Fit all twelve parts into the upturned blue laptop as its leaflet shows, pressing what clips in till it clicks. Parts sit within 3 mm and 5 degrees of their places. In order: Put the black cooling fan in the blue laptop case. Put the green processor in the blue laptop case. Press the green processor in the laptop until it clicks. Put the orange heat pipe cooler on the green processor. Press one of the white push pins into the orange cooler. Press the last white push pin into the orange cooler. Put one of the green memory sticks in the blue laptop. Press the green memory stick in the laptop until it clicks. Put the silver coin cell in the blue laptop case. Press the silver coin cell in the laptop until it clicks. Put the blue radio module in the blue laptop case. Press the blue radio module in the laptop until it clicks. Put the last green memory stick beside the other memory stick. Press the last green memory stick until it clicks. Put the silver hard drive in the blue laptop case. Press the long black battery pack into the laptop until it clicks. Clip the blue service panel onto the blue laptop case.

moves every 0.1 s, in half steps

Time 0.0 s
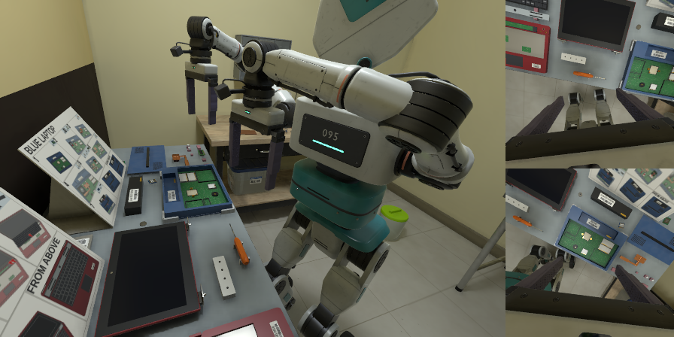C526 R460553455500600500434500575128e493505520 L506567384500600500434500575128e562512336

hold
B497500497
B490500489
B481500478
B471501466
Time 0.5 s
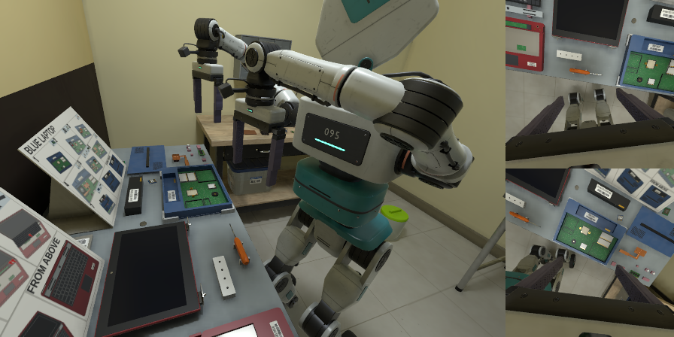C526 R466553465500600500438500578128e500505526 L508567392500600500437500578128e562512340

R501498504 L501498504 B462502456
B454502448
R504500503 B447503441
B442503434
B439504429
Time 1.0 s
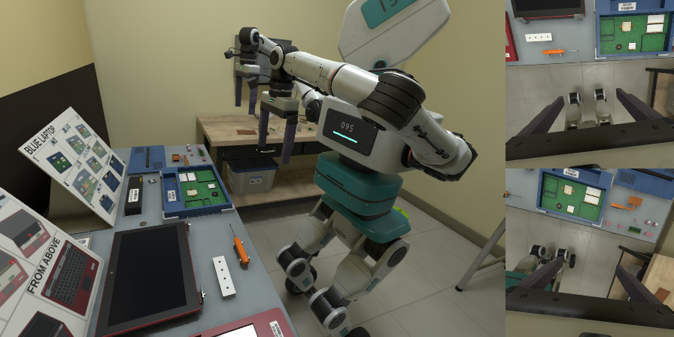C526 R500553508500600500457500590128e543506558 L524567427500600500457500590128e565512363

L500500500 B436505426
R500498500 L500500500 B434505424
R502498500 B434505424
B436504426
B439504430
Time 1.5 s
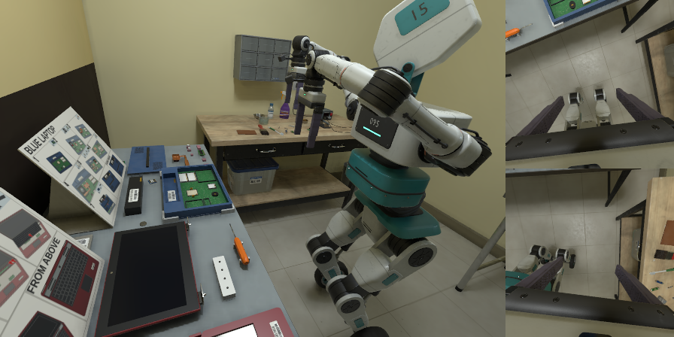C526 R556553550500600500485500599128e612506585 L556567465500600500485500599128e576512392

B444504435
B449503441
B456502448
B463501457
R496500497 B472501468
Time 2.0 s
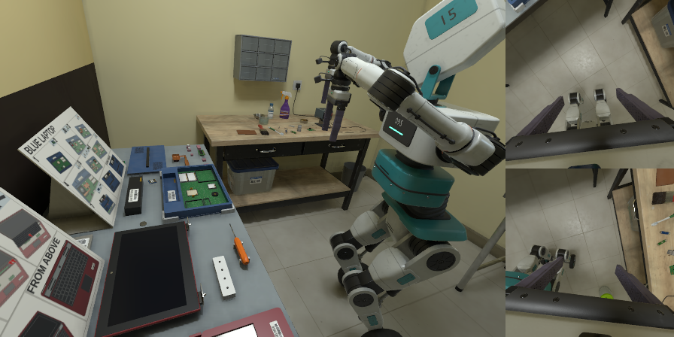C526 R601553568499600500505500600128e666506591 L584566485500600500505500600128e589512411

L496502497 B481501479
B491500489
R494502499 L496502497 B500500497
B509500500
R498500500 L498500500 B517500500
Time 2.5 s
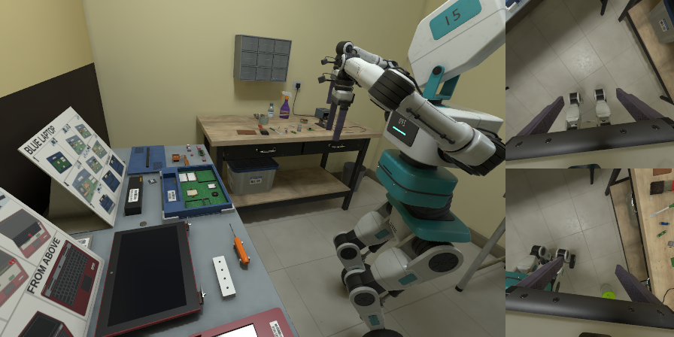C526 R604553569500600500508500600128e675505591 L585567487500600500508500600128e590512413

B525499500
B532500500
B539500500
B546500500
B552500500
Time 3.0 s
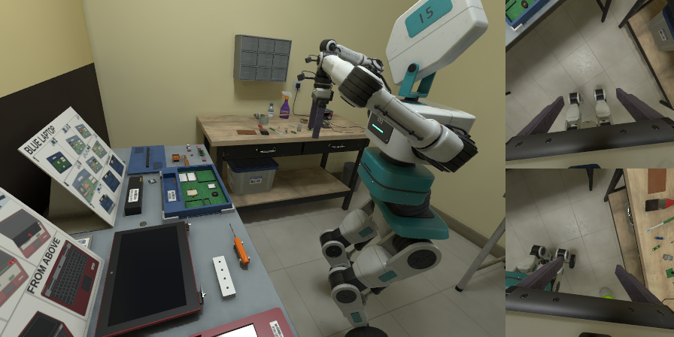C526 R583553571500600500508500600128e655505592 L564566489500600500508500600128e571512415

B557500500
B561500500
B564500500
B566500499
B567500499
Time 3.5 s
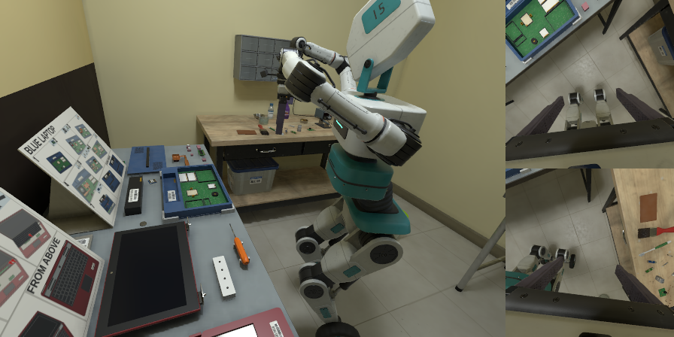C526 R548553574500600500508500600128e621505595 L528567492500600500508500600128e536512418

B568500500
B568500500
B566500500
B563500500
B560500500
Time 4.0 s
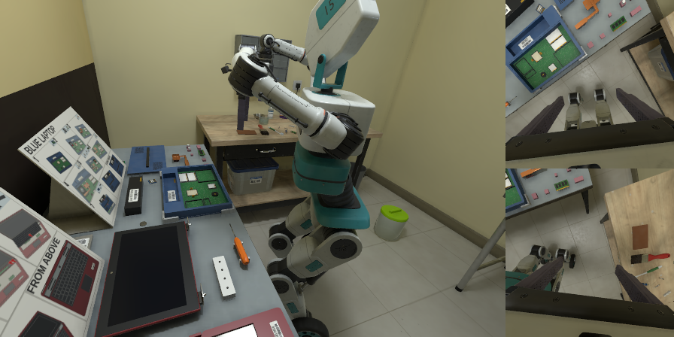C526 R511553577500600500508500600128e584505598 L491567495500600500508500600128e499512421

B555500500
B550500500
B544500500
B537500500
B530500500
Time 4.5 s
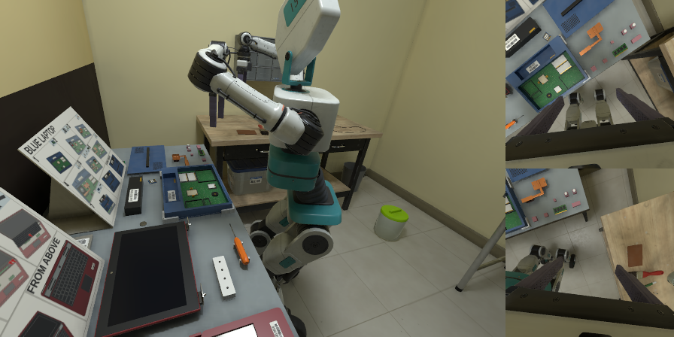C526 R486553579500600500508500600128e557505600 L466567497500600500508500600128e472512423

B522500500
B514500500
B507500500
B503500505
B504500516
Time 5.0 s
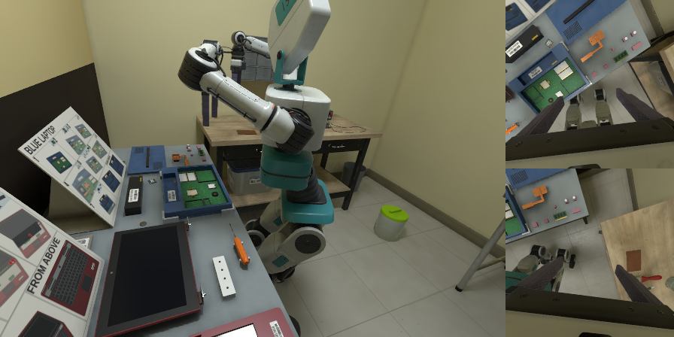C526 R479553579500600500507500600128e549505601 L461567496500600500507500600128e465512423

B508500529
R496500497 B512500540
L498502498 B515501551
R498500500 B517501560
R498500498 L498500498 B519501566
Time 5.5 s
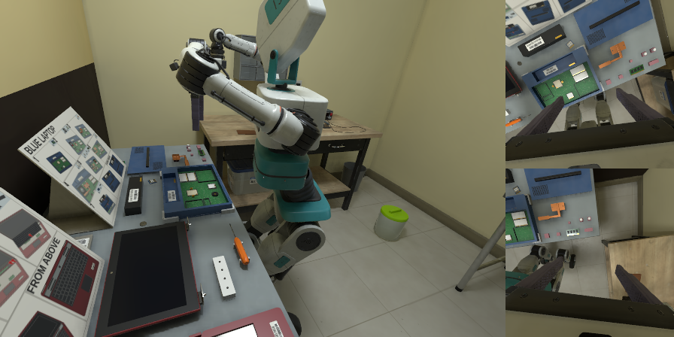C526 R453553563500600500488500599128e521505598 L450567479500600500488500599128e469512409

B521501571
B521501573
R498500498 L500500498 B520501572
B520502569
B519502565
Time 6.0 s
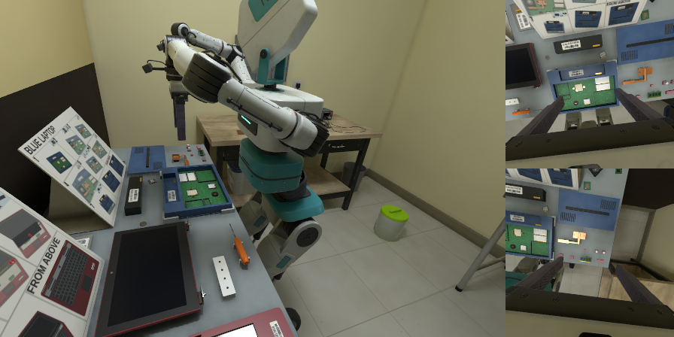C526 R420553531500600500461500592128e476505584 L442567450500600500461500592128e478512388

B516501558
R502500502 B513500548
B510500537
L500500502 B507500525
R500500502 L500500502 B504500513
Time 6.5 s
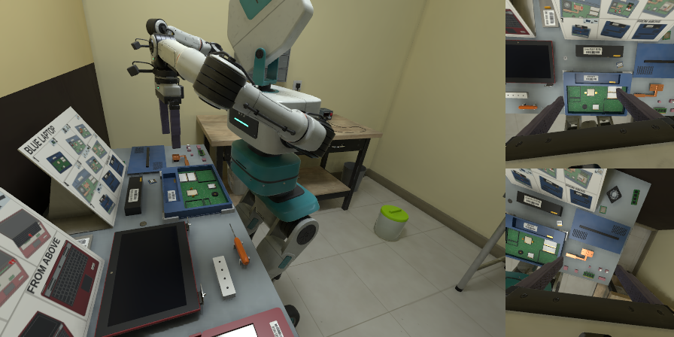C526 R407553511500600500448500585128e451505570 L440567434500600500448500585128e487512377

R501500504
hold
hold
L500500500
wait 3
R500500502500502500500
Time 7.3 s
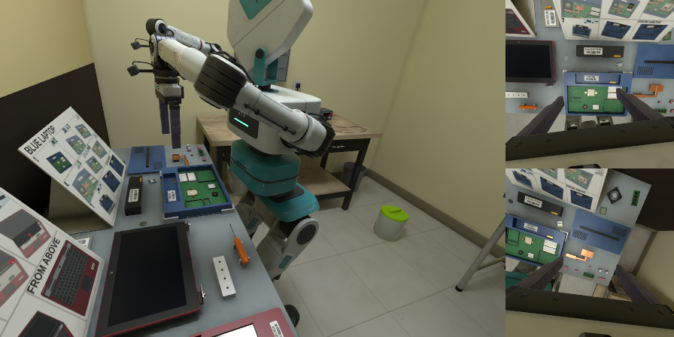C526 R407553512500600500448500585128e451506570 L440567434500600500448500585128e487512377

R497502506498504500500
R494504511496508499500
R491508517494512499500e506516513
R488512520492516498500e509518518
R485514524492520498500e508526522
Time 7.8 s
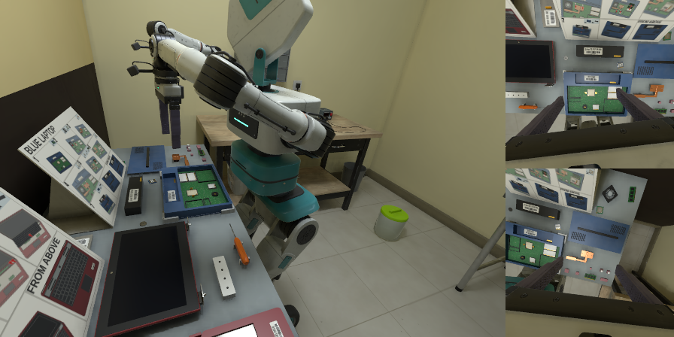C526 R405555515501600495456505590128e452509573 L440567434500600500448500585128e487512376

R483518525490524498500e506532522
R483524525489524496500e506538523
R483530525489526494500e502544523
R482536521487528491500e498548520
R481542515487526491500e495552517
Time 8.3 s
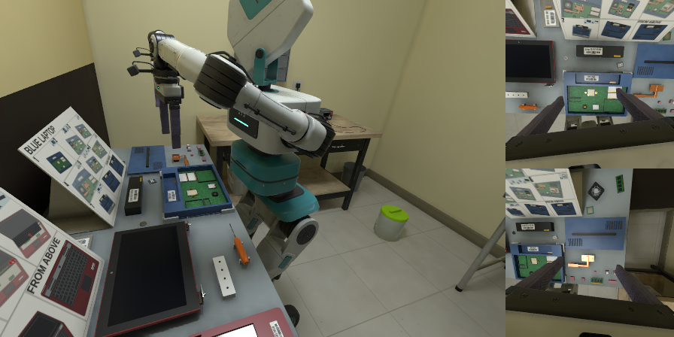C526 R401562522503598483480517596128e452521579 L440567434500600500448500585128e487512376

R480546508488526489500e491556515
R481550502488524488500e486558510
R481554492490522488500e479556502
R479554480492520488500e471556494
R479554470494518487500e465554489
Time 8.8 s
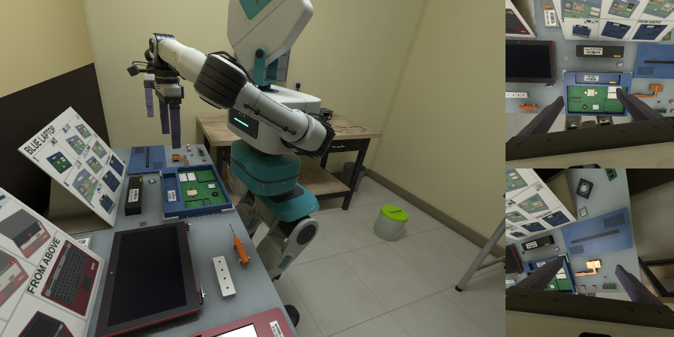C526 R395576521509595470505529595128e448537581 L440567434500600500448500585128e487512376

R481552462496516487500e461546482
R480548455500512490500e458540476
R481542451502510490500e453536471
R482536448506508491500e456522465 Le500496498
R482530448509506496500e456510463 Le502498500
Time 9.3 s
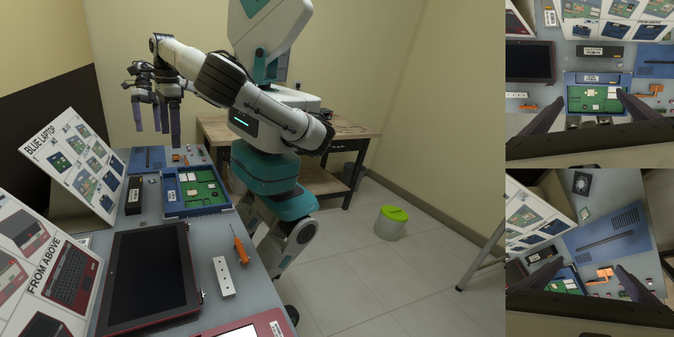C526 R390589509516594469519528594128e436548574 L440567434500600500448500585128e487511376

R478524443511508498500e453504458
R479518449512506500500e457494457 Le502498500
R480512457514506503500e463486460 Le502500500
R479504463515506505500e467482461 Le502500500
R479502470517506507500e472478464 Le498506500
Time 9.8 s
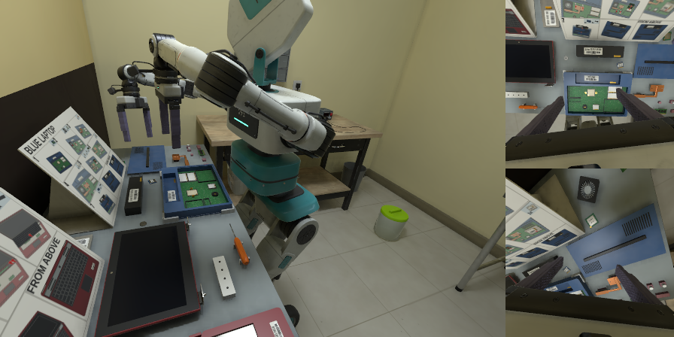C526 R384593495514597481525515596128e424546562 L440567434500600500448500585128e488511377

R478498475517506509500e478474467
R477494481514506511500e481472470
R480492488512504511500e488472477
R481490492512504511500e488478477
R483490495511506508500e490480480
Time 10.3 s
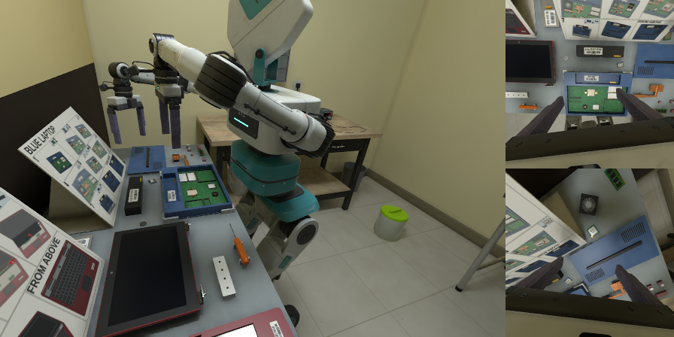C526 R378592491505600494529504596128e419538553 L440567434500600500448500585128e487512377

R485492495509504508500e495478485
R488492498507502505500e496480487
R494494499504502503500
R498498500502502502500
hold
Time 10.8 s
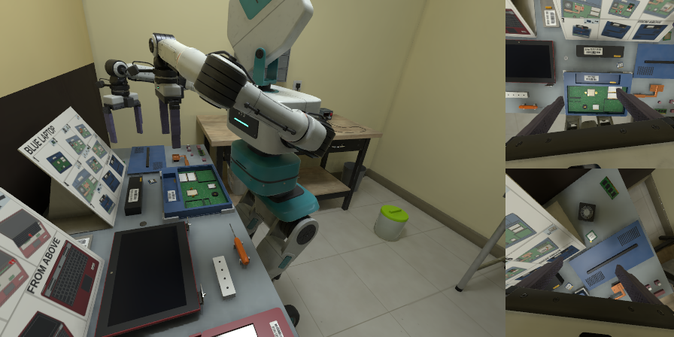C526 R375590490500600500532500595128e418535551 L440567434500600500448500585128e487512377

hold
R472508517500500500460 L520510471500498500500
R445518532500500500460 L540518440500496500500
R429532529500500500460 L552524422500494500500
R419544521 L559526418500492498500
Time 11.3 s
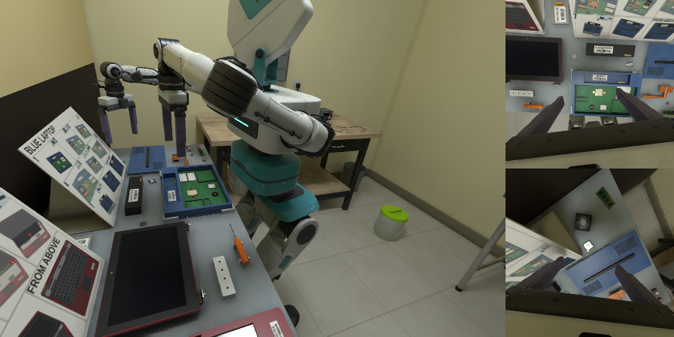C526 R365594495501600500532500595115e416536549 L448570423499600500445500584128e494514365

R416554512500500502460 L559526414500492498500
R417564506502500502477 L559528414500492498500e575520429
R422562493 L559528414498492498500
R433556487 L562526412498494498500
R448546486 L562526412500494498500
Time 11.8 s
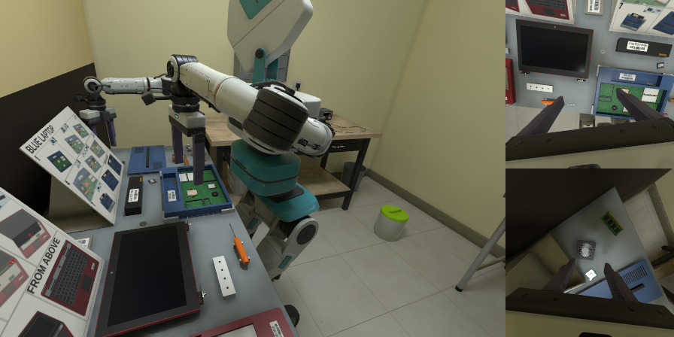C526 R344609496501600500532500595071e409541531 L464578398499600500439500579128e516521344

R462534487 L559526414500492498500
R479520492 L559526414498492498500e597530464
L559528414498492498500e599530472
R498500500 L559526416498494500500e599534480
L561526416498494500500e600536489
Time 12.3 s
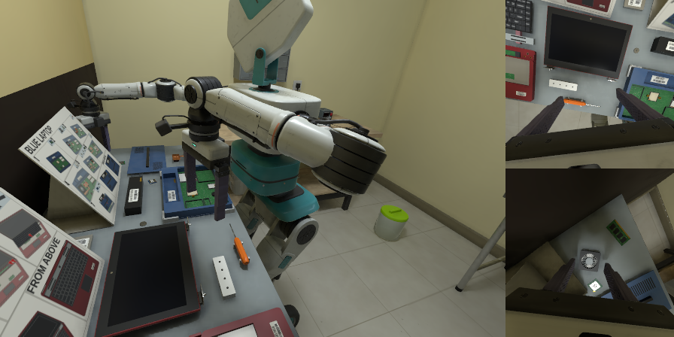C526 R339614494500600500532500595071e408544524 L481585374499600501434499575128e544531334

L559526414498492498500e596534496
L559526414498492498500
L559528414498492500500
L559528414498492500500
L557526417500492498500
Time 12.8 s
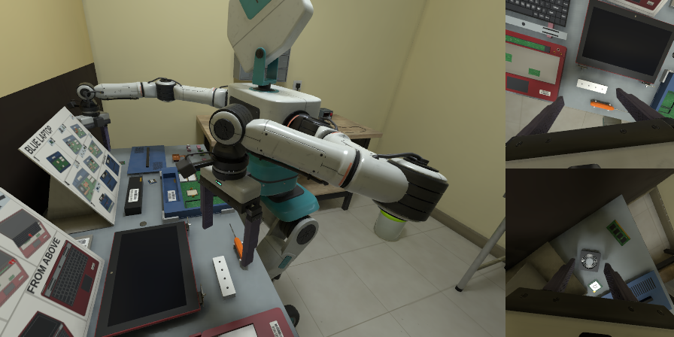C526 R338614494500600500532500595071e408544524 L497593350499600500429499570128e570541336

L551522424498494498500
L540518439498496500500
L528512459498496500500
L516506479
hold
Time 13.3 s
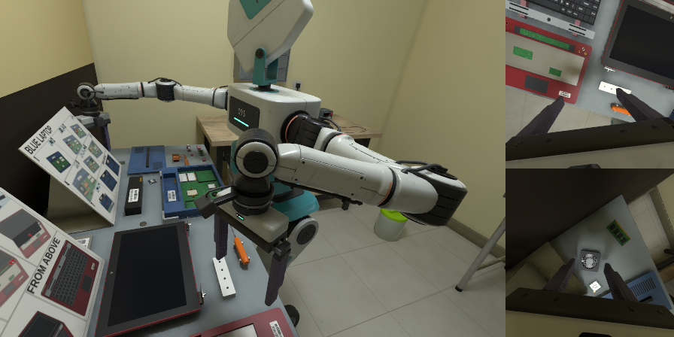C526 R338614494500600500532500595071e408544524 L507597335500600500426500567128e581545340

hold
L498500500
R502496500500502500500
R509480506500514500500
R520466512500528498500
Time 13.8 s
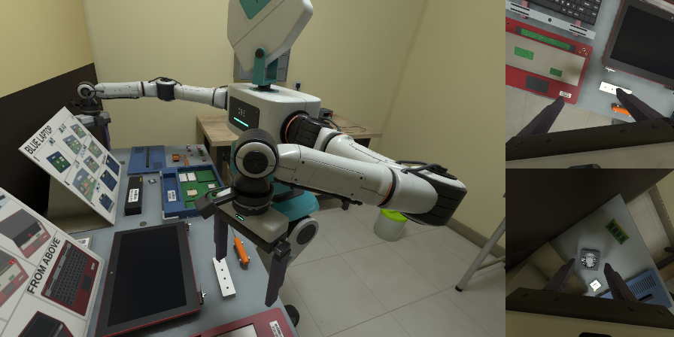C526 R339612494500600500536500593071e408543526 L507598335500600500426500567128e580545340

R527470519500544498500
R529480520500558500500
R527490517500564500500
R522494512500564498500
R513498509500564498500
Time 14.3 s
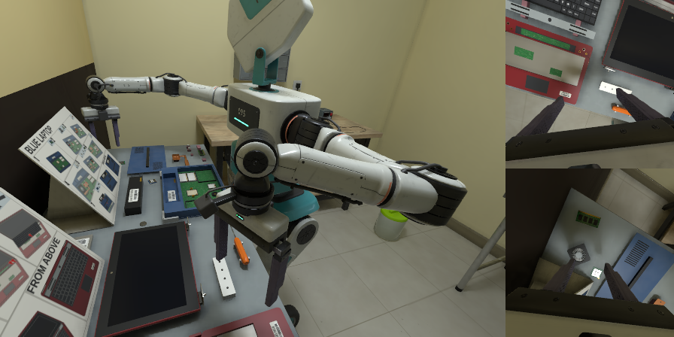C526 R346607499500600500578500562071e411540537 L507597335500600500426500567128e580545340

R504500503498564500500e503490507
R496502497494562499500
R492504490489560496500
R485508483478558496500
R478510477470556498500
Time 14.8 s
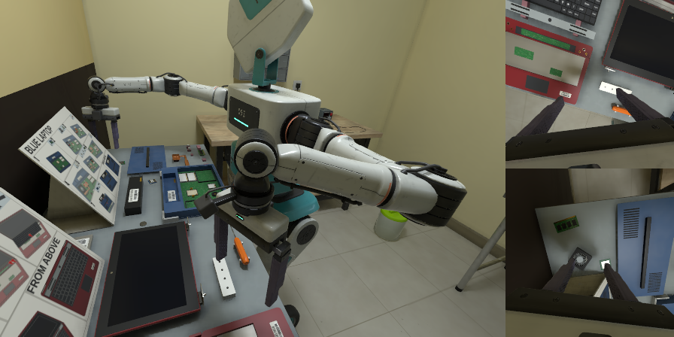C526 R345608497501600491600500507071e411541538 L507597335500600500426500567128e580545340

R474512479469552500500
R472514478473544503500
R475520481479534504500
R482522486485522505500
R491514494493510503500
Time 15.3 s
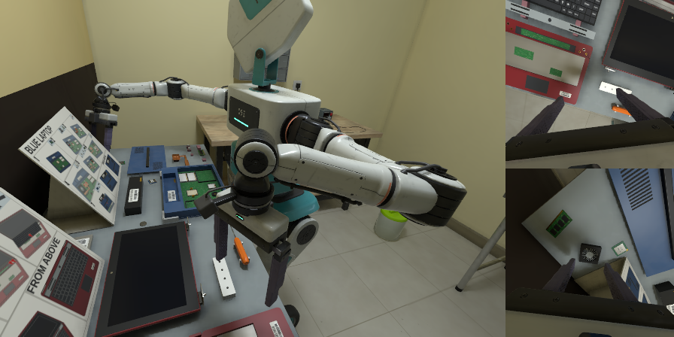C526 R338613492491595470595499469071e413545543 L507597335500600500426500567128e580545340

R496504497498502502500
hold
hold
R500518502
R500536502
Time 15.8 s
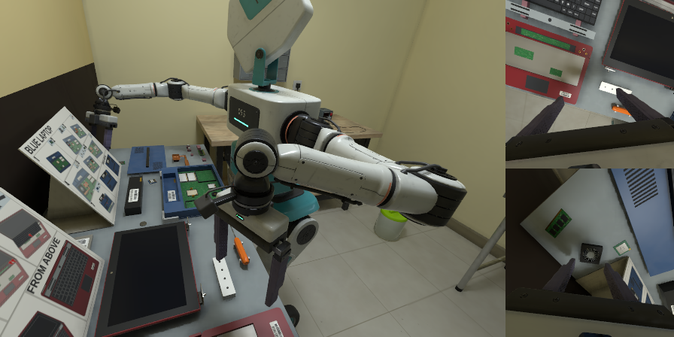C526 R338615492490594469595500468071e413546544 L507597335500600500426500567128e580545340

R500538500
R500530500
R500520500
R500510500
hold
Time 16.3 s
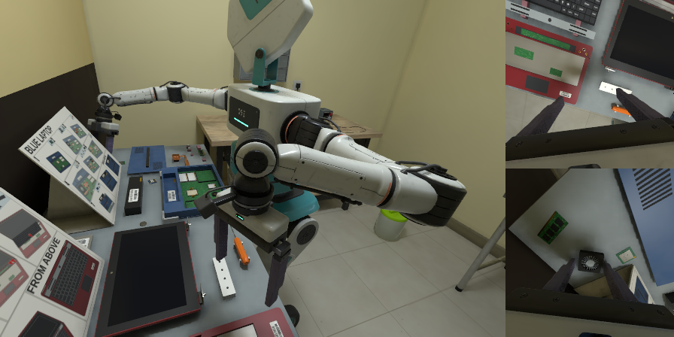C526 R338622492490594469595500468071e413549543 L507597335500600500426500567128e580545340

hold
R500500500502500500474
hold
hold
hold
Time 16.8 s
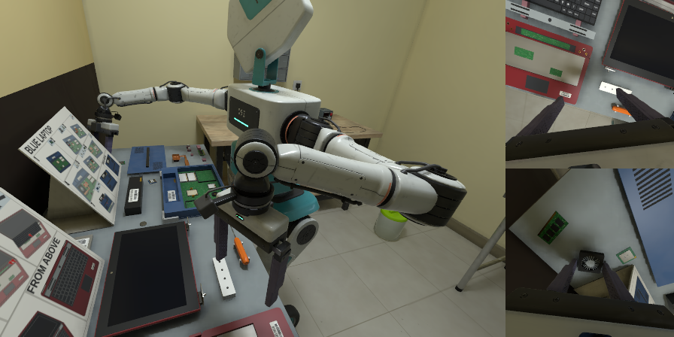C526 R338622492490595470595500468055e413549543 L507597335500600500426500567128e580545340

hold
hold
R506496501
R526484513
R550470526500498500500
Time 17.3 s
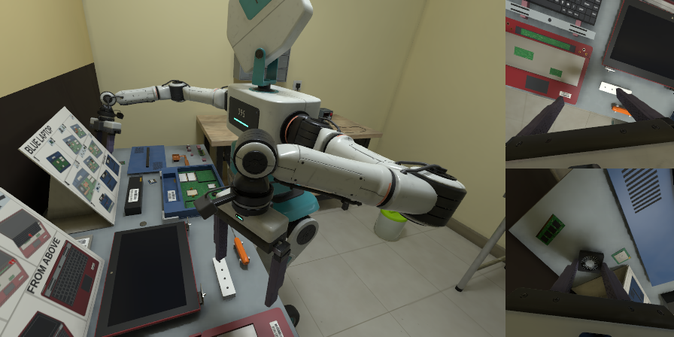C526 R342620494489595470595501469055e414548546 L507598335500600500426500567128e580545340

R576466527498494500500
R596470519498492498500
R605474504500490498500
R607478492500488498500
R607482482500488498500
